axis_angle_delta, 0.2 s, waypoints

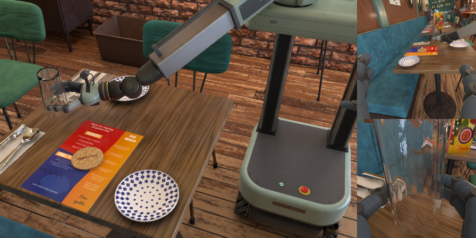R 615 -788 76, 43 -90 -10, -90 -44 6, 66, tips 0 -43 145, 12 39 146, -12 41 147. L 626 41 234, 22 -97 -7, -96 -20 -21, 126, tips 0 75 145, 12 -74 147, -12 -74 147. Camera 1268 -106 687, -72 -29 -63, -36 93 -2

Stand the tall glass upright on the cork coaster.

right position: 5.5 7.9 6.5; rotation: -0.76 0.65 0.03 19.8; gripper: 5.1; thumb: 0.0 3.7 -1.0; index: 0.0 -3.1 -0.7; middle: 0.0 -3.2 -0.7
left position: 0.0 0.1 0.0
